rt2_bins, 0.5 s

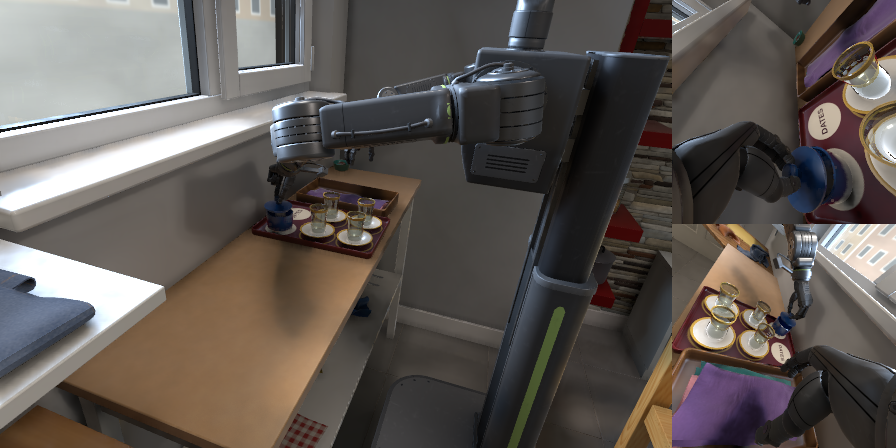R 436 -333 151, 0 0 -100, 57 82 0, 70, tips 13 -2 105, 20 80 106, 6 81 105, -8 34 55, -18 33 50. L 576 -45 103, 28 9 -96, -51 86 -7, 14, tips 13 -25 105, 20 -50 105, 5 -52 106, -9 -36 47, -18 -35 43. Base. Camera 107 874 514, 28 -86 -43, -94 -34 5

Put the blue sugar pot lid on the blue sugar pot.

0 128 128 128 128 128 128 35 128 128 128 128 128 128 128 128 128 128 128 128 128 128 128 128 128 127 128 128 128 254 128 128 128 128 128 128 128 128 128 128 128 128 128 128 128 128 128 128
